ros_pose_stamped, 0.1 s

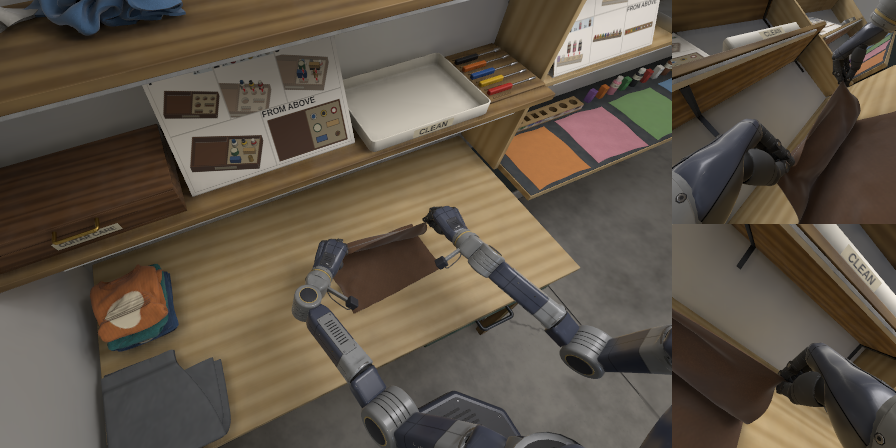R 666 -76 140, 58 -2 -81, 81 -2 58, 0, tips 14 47 124, 23 55 127, 4 50 125, -12 47 122, -28 49 109. L 678 210 142, 41 -41 -81, -57 59 -58, 0, tips 12 -46 123, 21 -47 125, 2 -52 128, -13 -47 121, -28 -49 109. Base. Camera 222 429 1063, 50 -22 -84, -42 -91 -1
right_pose: {position: {x: 0.6658, y: -0.0762, z: 0.1397}, orientation: {x: 0.681, y: 0.666, z: 0.212, w: 0.219}}
right_gripper: {position: 0.0000}
right_thumb: {thumb_x: 0.0138, thumb_y: 0.0469, thumb_z: 0.1241}
right_index: {index_x: 0.0228, index_y: 0.0551, index_z: 0.1270}
right_middle: {middle_x: 0.0042, middle_y: 0.0502, middle_z: 0.1253}
right_ring: {ring_x: -0.0122, ring_y: 0.0471, ring_z: 0.1217}
right_little: {little_x: -0.0280, little_y: 0.0491, little_z: 0.1092}
left_pose: {position: {x: 0.6775, y: 0.2101, z: 0.1418}, orientation: {x: -0.358, y: 0.883, z: -0.282, w: 0.116}}
left_gripper: {position: 0.0000}
left_thumb: {thumb_x: 0.0115, thumb_y: -0.0458, thumb_z: 0.1229}
left_index: {index_x: 0.0215, index_y: -0.0475, index_z: 0.1247}
left_middle: {middle_x: 0.0024, middle_y: -0.0519, middle_z: 0.1281}
left_ring: {ring_x: -0.0126, ring_y: -0.0469, ring_z: 0.1212}
left_little: {little_x: -0.0278, little_y: -0.0489, little_z: 0.1087}
base: {forward: 0.0000, left: 0.0000, turn_left: 0.000}

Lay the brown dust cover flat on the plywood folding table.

right_pose: {position: {x: 0.6528, y: -0.0754, z: 0.1300}, orientation: {x: 0.682, y: 0.665, z: 0.211, w: 0.217}}
right_thumb: {thumb_x: 0.0204, thumb_y: 0.0829, thumb_z: 0.1030}
right_index: {index_x: 0.0183, index_y: 0.0284, index_z: 0.1145}
right_middle: {middle_x: 0.0048, middle_y: 0.0402, middle_z: 0.1199}
right_ring: {ring_x: -0.0122, ring_y: 0.0473, ring_z: 0.1217}
right_little: {little_x: -0.0279, little_y: 0.0494, little_z: 0.1092}
left_pose: {position: {x: 0.6645, y: 0.2108, z: 0.1318}, orientation: {x: -0.352, y: 0.885, z: -0.281, w: 0.114}}
left_thumb: {thumb_x: 0.0205, thumb_y: -0.0789, thumb_z: 0.1034}
left_index: {index_x: 0.0183, index_y: -0.0274, index_z: 0.1147}
left_middle: {middle_x: 0.0051, middle_y: -0.0356, middle_z: 0.1194}
left_ring: {ring_x: -0.0126, ring_y: -0.0468, ring_z: 0.1211}
left_little: {little_x: -0.0277, little_y: -0.0489, little_z: 0.1087}
base: {forward: 0.0002, left: 0.0000, turn_left: 0.000}
